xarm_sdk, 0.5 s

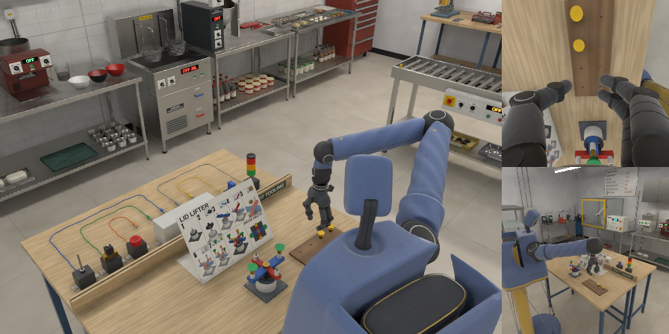R 601 -339 164, 4 -1 -100, -100 -6 -3, 48, tips 0 -36 177, 15 34 178, -15 34 178. Base. Camera -508 672 1372, 72 -44 -53, -53 -85 -1
arm.set_servo_cartesian([601.2, -338.5, 164.3, -178.0, -0.4, -86.4])
arm.set_gripper_position(266)
arm.move_thumb(0.0, -35.7, 176.6)
arm.move_index(15.2, 34.3, 178.2)
arm.move_middle(-15.2, 34.5, 178.4)
base.move(0.0, 0.0, 0.0)

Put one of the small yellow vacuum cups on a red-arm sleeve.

arm.set_servo_cartesian([633.0, -404.7, 94.5, -179.7, -0.2, -86.8])
arm.move_thumb(0.0, -35.6, 176.7)
arm.move_index(15.2, 34.3, 178.3)
arm.move_middle(-15.2, 34.5, 178.5)
